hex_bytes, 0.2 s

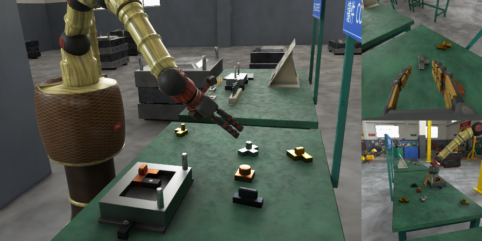R 142 380 1011, 64 67 38, 51 0 -86, 62. Camera 501, -2 33 95, 100 5 0

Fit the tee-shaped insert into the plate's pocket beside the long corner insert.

8337FD95183D80C7CF86F
